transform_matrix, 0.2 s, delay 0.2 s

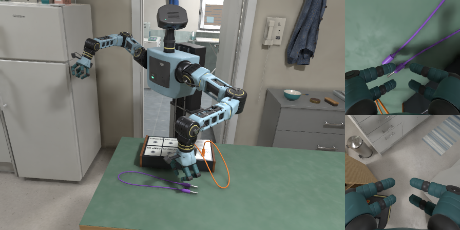R 450 -372 1070, 54 8 -84, 14 -99 0, 24, tips 19 -20 109, 19 20 109, -19 20 109, -19 -20 109. L 383 551 899, 0 0 -100, -8 -100 0, 22, tips 19 19 109, 19 -19 109, -19 -19 109, -19 19 109. Base. Camera 943 1149 1534, -58 -71 -41, -79 62 5
right matrix: 0.830 0.137 0.540 0.450 0.114 -0.991 0.076 -0.372 0.546 -0.001 -0.838 1.070; gripper: 0.024; thumb: 0.019 -0.020 0.109; index: 0.019 0.020 0.109; middle: -0.019 0.020 0.109; ring: -0.019 -0.020 0.109
left matrix: 0.997 -0.078 0.000 0.383 -0.078 -0.997 0.003 0.551 -0.001 -0.003 -1.000 0.899; gripper: 0.022; thumb: 0.019 0.019 0.109; index: 0.019 -0.019 0.109; middle: -0.019 -0.019 0.109; ring: -0.019 0.019 0.109
base: 0.000 0.000 0.000

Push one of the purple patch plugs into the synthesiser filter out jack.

right matrix: 0.830 0.137 0.541 0.450 0.113 -0.991 0.076 -0.372 0.546 -0.002 -0.838 1.069; thumb: 0.019 -0.020 0.110; ring: -0.019 -0.020 0.110
left matrix: 0.910 -0.414 -0.001 0.385 -0.414 -0.910 0.003 0.547 -0.002 -0.002 -1.000 0.900; index: 0.019 -0.020 0.109; middle: -0.019 -0.020 0.109; ring: -0.019 0.020 0.109
